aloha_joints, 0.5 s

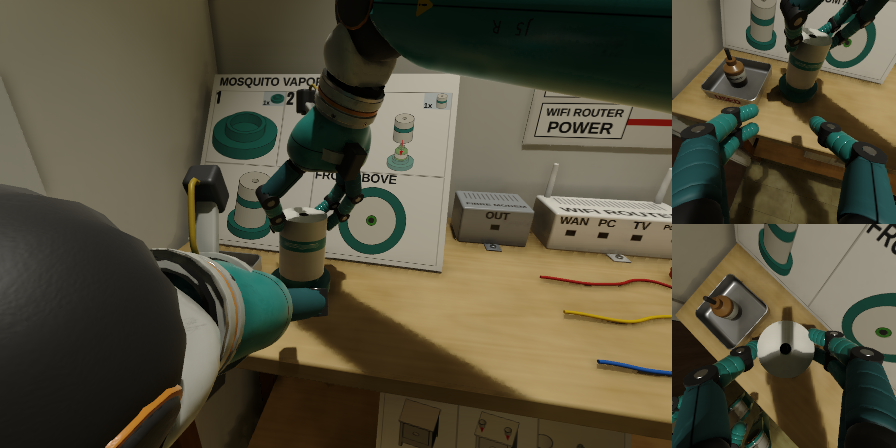R joints 82 6 -53 63 -120 71 -78, 527 197 100, 20 42 -88, 81 -58 -9, 49, tips 0 -33 145, 12 32 146, -12 35 147. L joints 0 -3 -29 136 -45 -83 124, 393 182 76, 77 30 -56, 37 -93 0, 56, tips 0 37 145, 12 -36 147, -12 -36 146. Torso joints 473. Head 20 24. Camera 195 32 258, 86 31 -41, 34 -94 0
[0.005, -0.049, -0.507, 2.375, -0.783, -1.445, 2.159, 0.44, 0.000, 0.037, 0.145, 0.012, -0.036, 0.147, -0.012, -0.036, 0.146, 1.436, 0.100, -0.931, 1.098, -2.096, 1.239, -1.358, 0.39, 0.000, -0.033, 0.145, 0.012, 0.032, 0.146, -0.012, 0.035, 0.147, 0.473, 0.349, 0.423]

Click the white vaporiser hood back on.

[0.006, -0.050, -0.508, 2.378, -0.784, -1.446, 2.158, 0.44, 0.000, 0.036, 0.145, 0.012, -0.036, 0.147, -0.012, -0.036, 0.147, 1.424, 0.082, -0.955, 1.144, -2.181, 1.254, -1.304, 0.27, 0.000, 0.003, 0.132, 0.012, 0.004, 0.137, -0.012, 0.004, 0.137, 0.472, 0.350, 0.423]
